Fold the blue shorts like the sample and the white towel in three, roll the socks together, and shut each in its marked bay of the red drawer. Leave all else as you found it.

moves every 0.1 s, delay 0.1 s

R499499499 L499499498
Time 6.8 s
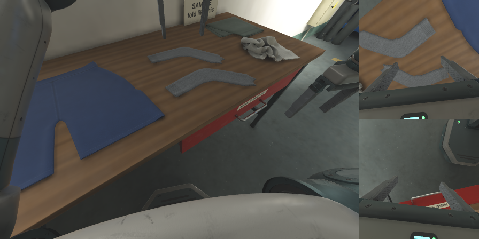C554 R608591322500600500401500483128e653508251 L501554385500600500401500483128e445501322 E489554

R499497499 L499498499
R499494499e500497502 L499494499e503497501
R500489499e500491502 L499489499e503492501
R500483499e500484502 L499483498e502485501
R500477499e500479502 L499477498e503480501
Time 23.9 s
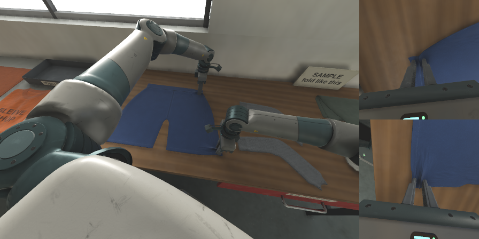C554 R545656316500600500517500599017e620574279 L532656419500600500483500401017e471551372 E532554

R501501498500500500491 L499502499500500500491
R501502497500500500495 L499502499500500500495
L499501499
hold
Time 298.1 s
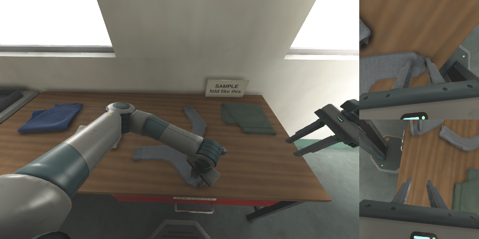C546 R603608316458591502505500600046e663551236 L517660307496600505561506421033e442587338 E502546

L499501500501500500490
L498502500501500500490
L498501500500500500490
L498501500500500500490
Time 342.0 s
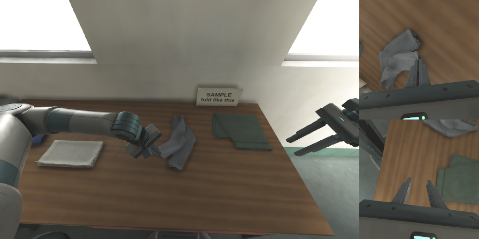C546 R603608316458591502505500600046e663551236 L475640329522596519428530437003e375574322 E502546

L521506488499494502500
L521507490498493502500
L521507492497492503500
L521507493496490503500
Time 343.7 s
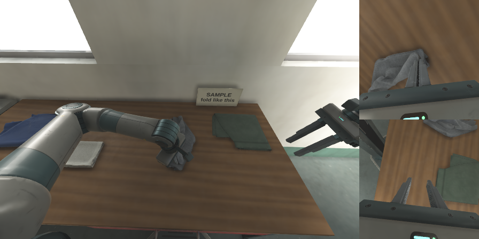C546 R603608316458591502505500600046e663551236 L493647323509599514447517417003e405585334 E502546

L495515494495491503500
L496510496
hold
hold
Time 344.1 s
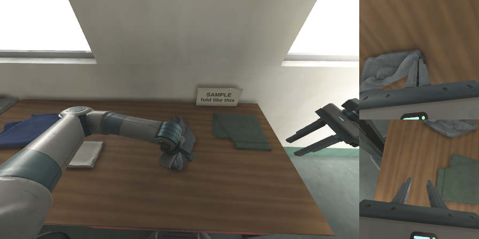C546 R603608316458591502505500600046e663551236 L492651322505599510455511412003e406588333 E502546

L499500499
hold
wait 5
L500500499500500500540
L500500499500500500540
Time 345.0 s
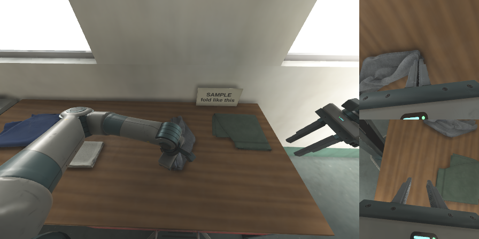C546 R603608316458591502505500600046e663551236 L492652322505599510455511412010e406588333 E502546

L499500499500500500540
L499499500500500500526
hold
hold
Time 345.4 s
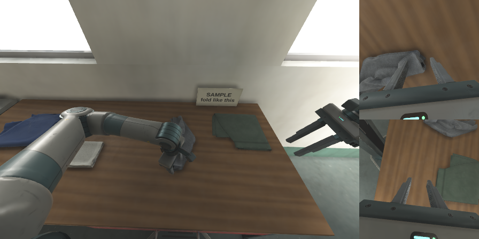C546 R603608316458591502505500600046e663551236 L492652322504599510455511412067e406588333 E502546

L499499499
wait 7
L500503502500496500500
L500507504500492500500e501503500
L500511506500488499500
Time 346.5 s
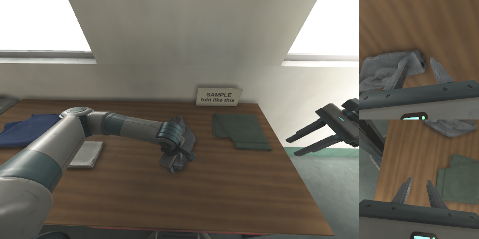C546 R603608316458591502505500600046e663551236 L492653322504599510458510410067e406589333 E502546

L500511506500488499500
L499508504
L499504502500496500500
hold
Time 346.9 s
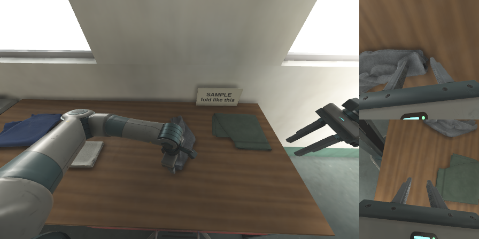C546 R603607316458591502505500600046e663551236 L492655324504599510468510406067e406590332 E502546

hold
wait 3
L499501499
L499502500
L499503500
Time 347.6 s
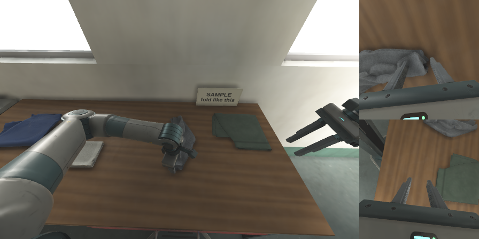C546 R603607316458591502505500600046e663551236 L492656324503599510468510406067e406591332 E502546

L500503500
L500503499
L500503499
L499503499
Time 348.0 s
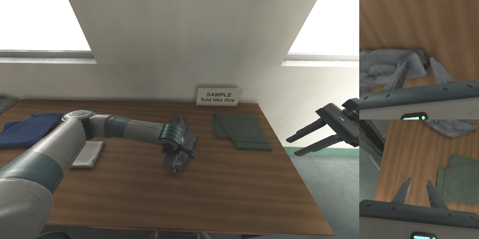C546 R603607316458591502505500600046e663551236 L492657324503599510468510406067e406591332 E502546

L499503500
L499503500
L499503500
L499503499
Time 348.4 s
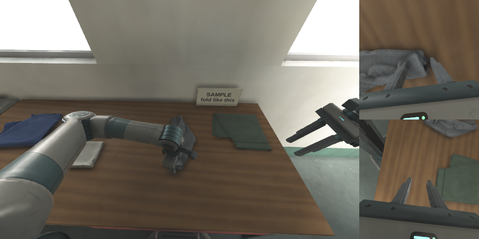C546 R603607316458591502505500600046e663551236 L492658325503599510468510406067e406592332 E502546

L499503499
hold
L499502499
hold
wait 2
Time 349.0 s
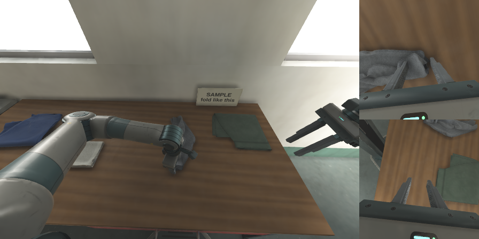C546 R603607316458591502505500600046e663551236 L492659325503600509468510406066e406592332 E502546

L499501499501500500460
L499501499501500500460
L499501500501500500460
L499500500500500499490
L499501499500500499490
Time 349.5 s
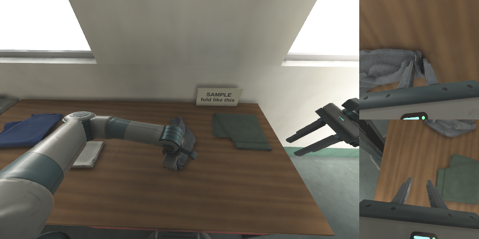C546 R603607316458591502505500600046e663551236 L492659325503599510468510406024e406592332 E502546

L499501499500500500490
L499501499500500500492
L499501499500500500492
hold
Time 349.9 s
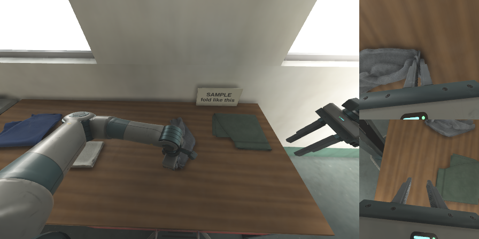C546 R603607316458591502505500600046e663551236 L492659325504599510468511406007e406592332 E502546

L499502499
hold
hold
hold
L499501499
hold
L499502499
hold
hold
L499501499
hold
hold
L499502499
hold
hold
hold
L499501499
hold
L499502499
hold
hold
L499501499
hold
hold
L499502499
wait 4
L499501499
hold
L499502499
hold
hold
L499501499
hold
L499502499
hold
hold
L499501499
hold
L499502499
hold
hold
L499501499
hold
L499502499
hold
hold
L499501499
hold
L499502499
hold
hold
hold
L499496499
L499491498
L499483498501499500500
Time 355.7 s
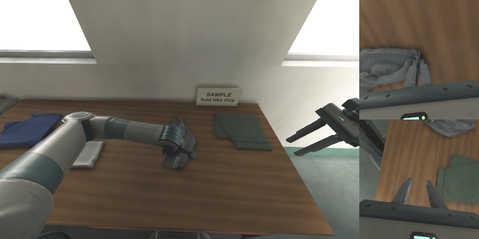C546 R603607316458591502505500600046e663551236 L492658325504599510468511406007e406592332 E502546

L499477498
L499472498502499500500
L498471498
L498470498502499500500
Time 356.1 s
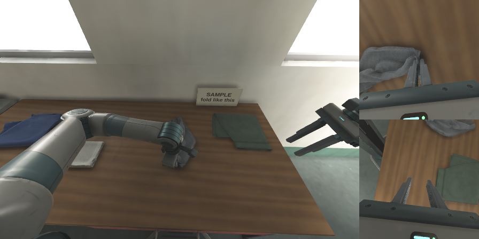C546 R603607316458591502505500600046e663551236 L492650324504599512469512406006e407588334 E502546

L498471498
L499470498
L499470498
L499471498
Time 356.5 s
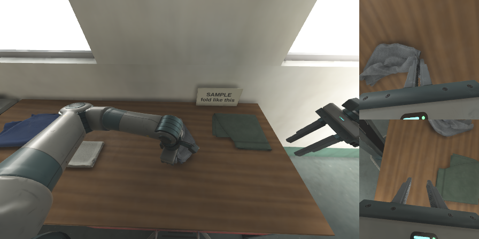C546 R603607316458591502505500600046e663551236 L492642324504599513470513406006e408582336 E502546

L499471498
L499471498e504472508
L499471498e503464509
L499475498e502465508
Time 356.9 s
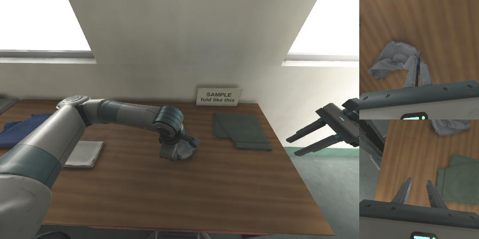C546 R603607316458591502505500600046e663551236 L492632323504599513470513406006e409574338 E502546

L499481498
L499488499
hold
L499497499
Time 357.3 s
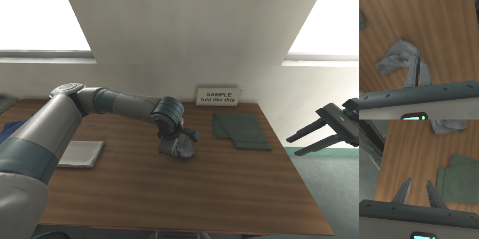C546 R603607316458591502505500600046e663551236 L492626323504599513469513406006e409567340 E502546

hold
hold
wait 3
R499500501501499499500
R498503503503498499500
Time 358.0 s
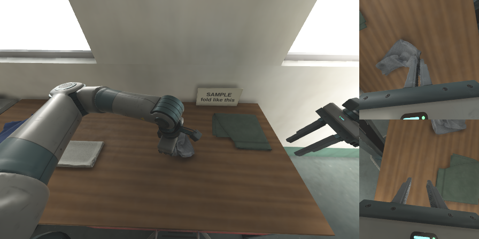C546 R603607316458591502505500600046e663551236 L492626323504599513470513406006e409567340 E502546

R497506507505496498500
R497510510507493497500
R496513515509491496500
R494517518510488495500
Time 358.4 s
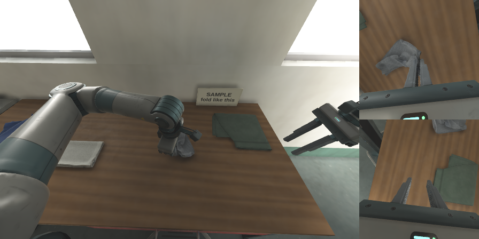C546 R602610319461592506498493600046e663551238 L492626323504599513470513406006e409567340 E502546

R492519522513486495500
R490522524515483494500
R488524526517481494500
R485525528519478493500e497510519 Le499500500
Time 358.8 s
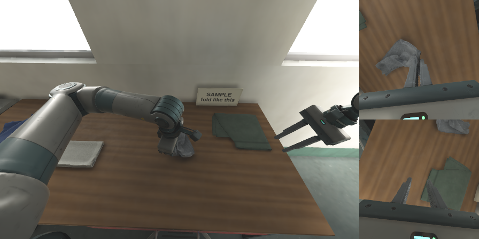C546 R600618327465593513480479596046e662552243 L492626323504599513470513406006e409567340 E502546

R481527529521476493500e496513520
R476527530522474493500e496517520
R471527529524472493500e495518521
R465526528526469493500e494522521
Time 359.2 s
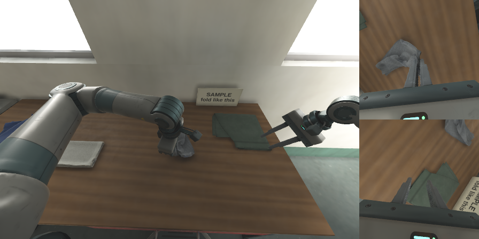C546 R593627338467591525451460578046e661557249 L492626323504599513470513406006e409567340 E502546

R460525525527467493500e494522520
R454523522528466494500e493526519
R449521518529466495500e492530517
R444518513530466495500e491532516
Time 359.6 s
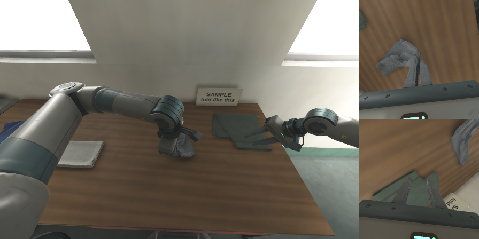C546 R577637347460582540422446532046e659564256 L492626323504599513470513406006e409567340 E502546

R441515508531466496500e491533513
R438511502532466497500e490535510
R436507496533467498500e490537506
R436503490534469499500e489538503
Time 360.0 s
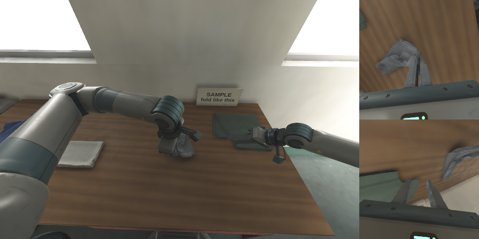C546 R557641348445567549417447480046e656576259 L492626323504599513470513406006e409567340 E502546

R437499485534471500500e489537501
R439494480533473501500e488537498
R442491475533475502500e488536495
R446488472532478502500e488535493
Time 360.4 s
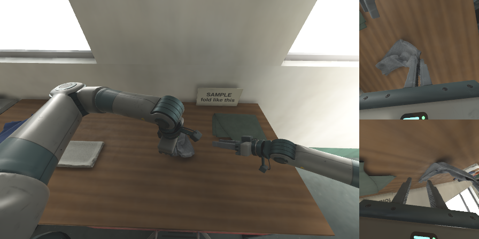C546 R539640343431550552428461442046e652588259 L492626323504599513470513406006e409567340 E502546

R451486470531480503500e489533491
R456484469529483503500
R461483470528485504500
R466484470526487504500
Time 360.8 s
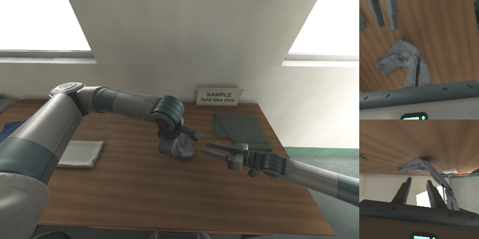C546 R524635334419531550444484419046e649599255 L492626323504599513470513406006e409567340 E502546

R470484471523489504500
R475485473520491503500
R480486477518493503500
R484489480515495502500
